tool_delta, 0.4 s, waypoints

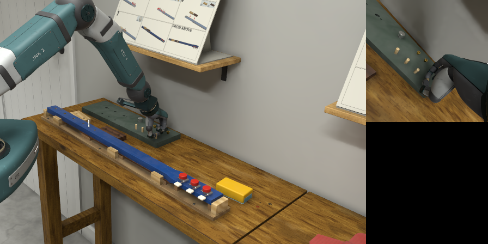R -59 654 1379, 0 100 0, 60 0 80, 0, tips 18 36 106, 19 55 108, 7 44 69. Base. Camera 1547, 2 39 92, 100 -5 0

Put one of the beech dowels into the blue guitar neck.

R500499486500500500501t501503499i501495498m500500495 B500500500
